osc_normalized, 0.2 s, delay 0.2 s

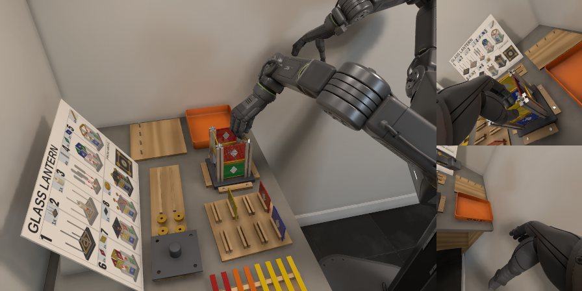R 400 -309 251, 0 1 -100, 95 -32 0, 81, tips 13 -10 103, 18 89 104, 3 90 105, -11 90 102, -24 88 86. L 560 -36 142, 0 0 -100, -82 -58 0, 12, tips 13 -27 105, 17 -52 105, 3 -51 106, -11 -51 103, -24 -54 92. Base. Camera 450 692 695, 19 -75 -64, -97 -23 -1

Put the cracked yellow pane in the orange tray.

[0.000, 0.000, 0.000, 0.000, 0.000, 0.000, -1.00, 0.000, 0.000, 0.000, 0.000, 0.000, 0.000, 0.000, 0.000, 0.000, 0.000, 0.000, 0.000, 0.000, 0.000, 0.000, 0.000, 0.000, 0.000, 0.000, 0.000, 0.000, 1.00, 0.000, -0.015, 0.000, 0.000, 0.018, 0.000, 0.000, 0.020, 0.000, 0.000, 0.014, 0.000, -0.004, 0.020, 0.000, 0.000, 0.000, 0.000]
